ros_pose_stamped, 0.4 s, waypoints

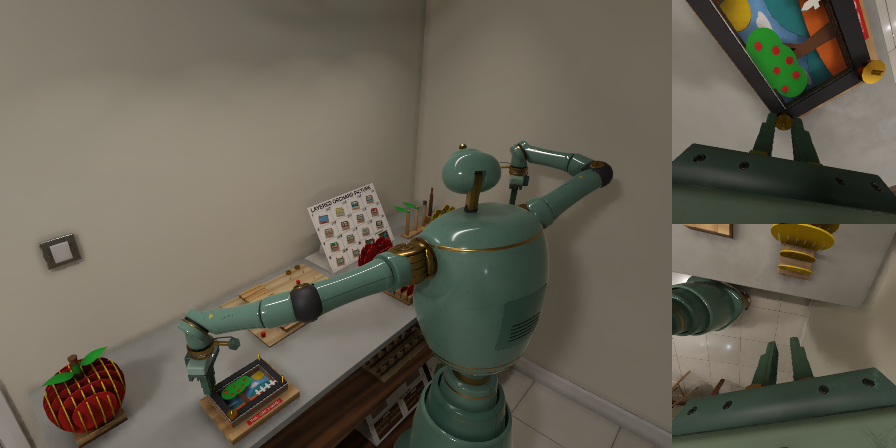R 315 -512 289, 0 0 -100, 61 -79 0, 18. L 230 794 75, 0 0 -100, -84 54 0, 22. Base. Camera -654 886 952, 78 -45 -44, -51 -86 -2
right_pose: {position: {x: 0.3153, y: -0.5116, z: 0.2894}, orientation: {x: -0.947, y: -0.322, z: -0.002, w: 0.001}}
right_gripper: {position: 0.0184}
left_pose: {position: {x: 0.2300, y: 0.7937, z: 0.0748}, orientation: {x: -0.480, y: 0.878, z: 0.002, w: 0.000}}
left_gripper: {position: 0.0224}
base: {forward: 0.0000, left: 0.0000, turn_left: 0.000}

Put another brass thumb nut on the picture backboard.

right_pose: {position: {x: 0.3153, y: -0.5120, z: 0.2891}, orientation: {x: -0.947, y: -0.322, z: -0.002, w: 0.002}}
left_pose: {position: {x: 0.2295, y: 0.7931, z: 0.0772}, orientation: {x: -0.477, y: 0.879, z: 0.002, w: 0.000}}
left_gripper: {position: 0.0344}
